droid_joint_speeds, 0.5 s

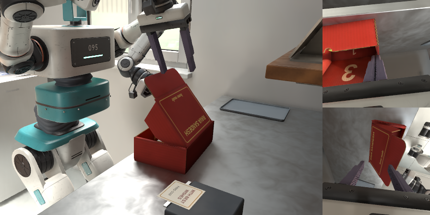R joints 125 28 -101 76 -54 82 -46, 528 -73 268, 15 35 -93, -98 -5 -17, 77. L joints 124 6 -128 130 -136 84 140, 492 60 104, 88 5 -46, -6 100 -1, 2. Torso joints 300. Base. Camera 880 -791 404, -46 83 -30, 87 49 3

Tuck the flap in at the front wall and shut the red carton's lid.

[0.00, 0.13, 0.00, 0.27, -0.01, -0.07, 0.11, 0.39, 0.00, 0.00, 0.00, 0.00, 0.00, 0.00, 0.00, 0.97, 0.000, 0.000, 0.000, 0.000]
